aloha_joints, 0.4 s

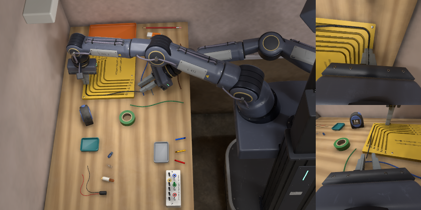R joints -63 105 57 30 -30 24 138, 148 602 878, -26 85 -46, 96 29 0, 20. L joints 71 54 -26 20 15 85 -80, 190 837 875, -5 6 -100, 0 100 6, 1. Torso joints 460. Camera -838 413 2368, 52 7 -85, 1 -100 -8
[1.239, 0.940, -0.450, 0.345, 0.257, 1.486, -1.397, 0.01, -1.094, 1.830, 1.001, 0.517, -0.530, 0.417, 2.400, 0.18, 0.460]

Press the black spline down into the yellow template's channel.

[1.220, 0.946, -0.452, 0.337, 0.254, 1.478, -1.375, 0.00, -0.880, 1.770, 1.016, 0.717, -0.571, 0.422, 2.347, 0.18, 0.461]
